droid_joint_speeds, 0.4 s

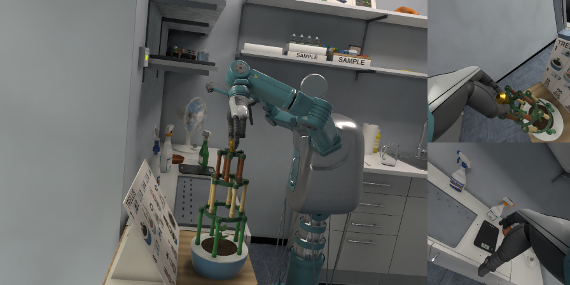R joints 86 66 -36 132 81 -107 55, 411 -290 347, 0 0 -100, 100 0 0, 96, tips 15 -12 123, 21 106 124, 4 106 125. L joints 151 60 -128 66 69 -115 93, 434 622 406, 0 0 -100, 30 -95 0, 18, tips 15 -23 124, 15 -70 126, 6 -43 74. Torso joints 283. Base. Camera 431 1641 607, 6 -98 -20, -99 -8 12

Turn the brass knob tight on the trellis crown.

[0.01, -0.01, 0.00, 0.00, 0.00, -0.01, 0.00, 0.00, 0.000, 0.000, 0.000, 0.000, 0.000, 0.000, 0.000, 0.000, 0.000, 0.12, 0.43, 0.32, 0.49, -0.24, 0.27, -0.86, 1.00, 0.001, -0.012, -0.004, 0.003, 0.025, -0.006, 0.000, 0.000, -0.003, -0.001, 0.000, 0.000, 0.000]
